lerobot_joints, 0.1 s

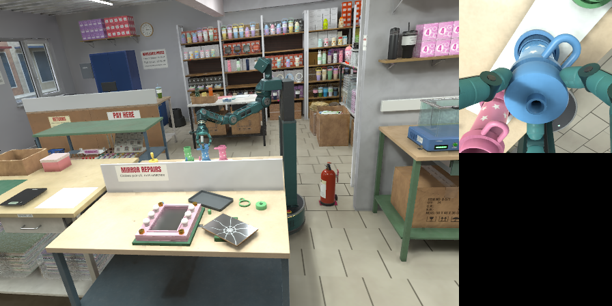R joints -31 69 49 33 -92 132, 576 369 145, 1 1 -100, -4 -100 -1, 51, tips 0 -33 151, 29 17 151, -31 18 151. Torso joints 587. Base. Camera 332 2420 827, 3 -94 -35, -100 1 -9
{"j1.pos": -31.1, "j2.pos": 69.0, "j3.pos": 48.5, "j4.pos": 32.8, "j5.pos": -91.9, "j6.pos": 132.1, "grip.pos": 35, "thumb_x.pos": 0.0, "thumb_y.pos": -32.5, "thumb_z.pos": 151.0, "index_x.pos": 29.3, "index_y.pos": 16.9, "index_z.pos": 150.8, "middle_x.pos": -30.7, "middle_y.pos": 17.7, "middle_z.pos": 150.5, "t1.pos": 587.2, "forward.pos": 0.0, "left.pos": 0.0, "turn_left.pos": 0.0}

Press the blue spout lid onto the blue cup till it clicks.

{"j1.pos": -31.2, "j2.pos": 69.4, "j3.pos": 45.4, "j4.pos": 32.5, "j5.pos": -90.8, "j6.pos": 131.3, "grip.pos": 25, "thumb_x.pos": 0.0, "thumb_y.pos": 4.5, "thumb_z.pos": 131.1, "index_x.pos": -15.7, "index_y.pos": -6.1, "index_z.pos": 120.2, "middle_x.pos": 14.2, "middle_y.pos": -8.2, "middle_z.pos": 120.8, "t1.pos": 585.8, "forward.pos": 0.0, "left.pos": 0.0, "turn_left.pos": 0.0}
